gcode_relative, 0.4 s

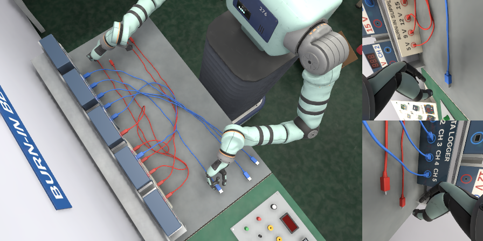R 568 -362 62, 15 -68 -72, 96 29 -7, 11, tips 13 23 104, 13 56 105, 5 37 62. L 471 380 71, 17 76 -62, -97 22 1, 14, tips 12 -21 104, 13 -58 106, 5 -37 62. Base. Camera 607 311 1094, -16 -20 -97, -81 58 1

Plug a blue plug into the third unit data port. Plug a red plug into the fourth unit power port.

T1 G91 G1 X3.8 Y-4.9 Z-25.8 A-5.7 B-5.4 C-7.5 S11.3
T2 G91 G1 X-1.1 Y1.6 Z-31.7 A0.2 B-1.0 C5.1 S13.6
